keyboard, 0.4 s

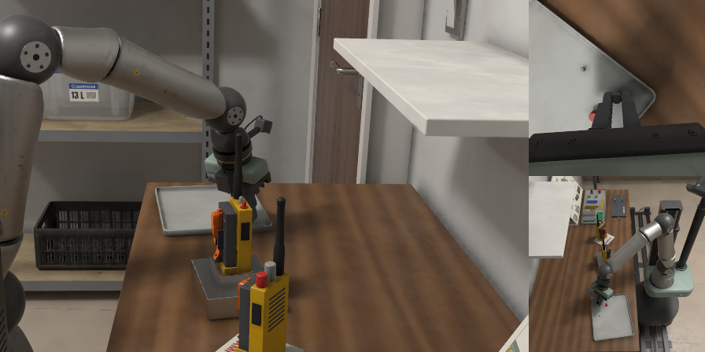R -17 502 1298, 19 94 27, 81 0 -58, 13. Base. Camera 527, 1 31 95, 100 -3 0

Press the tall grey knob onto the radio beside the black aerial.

> a9 r43 s10 q3 x12
